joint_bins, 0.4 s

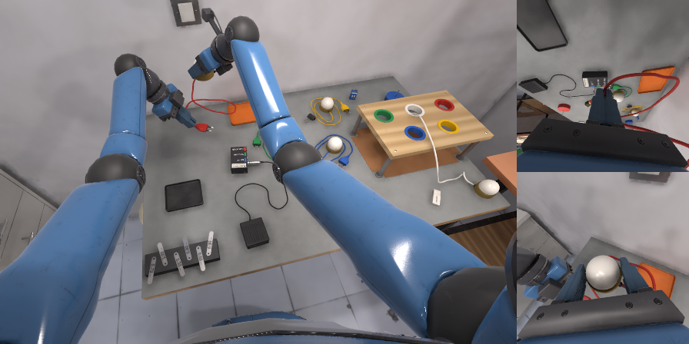R joints -15 58 62 21 -75 155, 803 60 1184, 55 51 -66, 68 -73 0, 61. L joints 1 58 43 29 -101 -101, 726 124 1045, -1 -48 -88, 96 -24 12, 4. Torso joints 708. Base. Head -8 55. Camera 103 -10 1623, 57 -8 -82, -14 -99 0

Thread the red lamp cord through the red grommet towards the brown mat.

128 128 128 128 128 128 140 128 128 129 128 128 128 0 157 128 128 128 128 128
